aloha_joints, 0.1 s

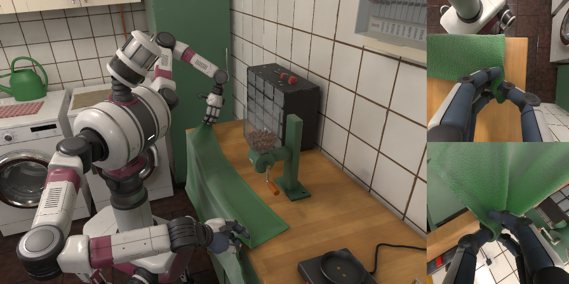R joints 85 58 99 103 -71 -38 -91, 626 -144 918, 33 74 -59, -61 64 47, 0, tips 0 -5 145, 23 -6 143, 0 13 149, -23 -5 144. L joints 55 137 108 126 -53 -76 -66, 165 497 938, -21 -34 -92, -69 72 -11, 1, tips 0 5 143, 23 -3 144, 0 -14 148, -23 -3 144. Torso joints 154. Camera 920 -774 1640, -44 76 -49, 88 47 -6
[0.968, 2.398, 1.879, 2.203, -0.929, -1.320, -1.149, 0.00, 0.000, 0.005, 0.143, 0.023, -0.003, 0.144, 0.000, -0.014, 0.148, -0.023, -0.003, 0.144, 1.483, 1.014, 1.732, 1.797, -1.239, -0.669, -1.594, 0.00, 0.000, -0.005, 0.145, 0.023, -0.006, 0.143, 0.000, 0.013, 0.149, -0.023, -0.005, 0.144, 0.154]

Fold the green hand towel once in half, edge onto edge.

[0.958, 2.372, 1.914, 2.189, -1.017, -1.226, -1.076, 0.00, 0.000, -0.003, 0.139, 0.023, -0.002, 0.144, 0.000, -0.002, 0.143, -0.023, -0.001, 0.144, 1.500, 0.980, 1.727, 1.757, -1.235, -0.697, -1.597, 0.00, 0.000, 0.010, 0.138, 0.023, -0.006, 0.143, 0.000, -0.002, 0.143, -0.023, -0.005, 0.144, 0.154]
